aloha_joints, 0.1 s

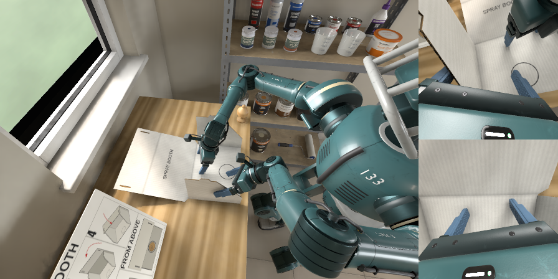R joints 73 56 -85 110 -116 77 -118, 479 -250 17, 27 -3 -96, -10 -100 0, 90. L joints 112 -8 -121 112 -131 67 -87, 415 -108 77, 70 -22 -68, -57 -74 -35, 110. Torso joints 342. Base. Camera 530 203 783, -11 -59 -80, -98 19 0
[1.953, -0.147, -2.107, 1.951, -2.294, 1.164, -1.520, 1.00, 1.282, 0.977, -1.479, 1.918, -2.016, 1.350, -2.066, 0.81, 0.342, 0.000, 0.000, 0.000]

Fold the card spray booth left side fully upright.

[1.883, -0.200, -2.213, 1.967, -2.477, 1.239, -1.474, 1.00, 1.265, 0.965, -1.493, 1.898, -2.027, 1.336, -2.064, 0.81, 0.341, 0.000, 0.000, 0.000]
